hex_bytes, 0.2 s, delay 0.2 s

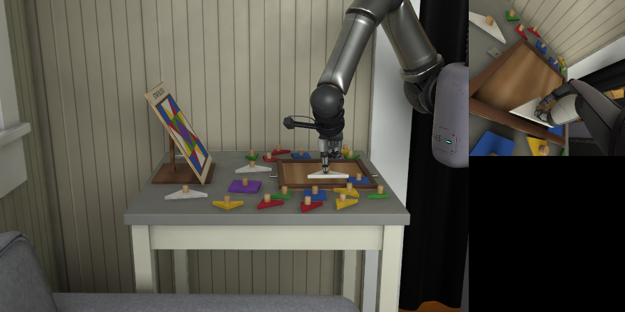R 213 358 1187, 0 100 0, 33 0 94, 3, tips 13 27 104, 14 48 106, 6 38 53, -9 36 47. Base. Camera 406, -1 27 96, 100 2 0

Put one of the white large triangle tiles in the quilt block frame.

800800800800800800FFF80C809805800800800800800800800800800800800800
